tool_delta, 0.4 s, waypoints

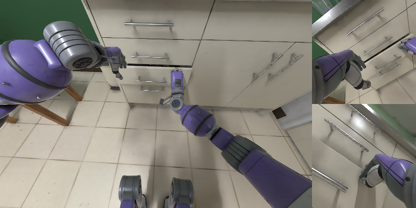R 102 426 487, 4 44 90, 1 -90 44, 0, tips 14 40 123, 22 49 124, 4 49 125, -12 51 122. L -144 295 354, 5 98 17, -6 17 -98, 43, tips 15 -17 125, 21 -76 125, 4 -76 126, -12 -77 122. Base. Head 3 57. Camera 987, 0 84 54, 100 0 0

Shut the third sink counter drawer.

R500509517500500500500t501503499i499502501m499500500r500500500 L500501500499500500501t500500500i500500501m500499500r500500500 B500500500
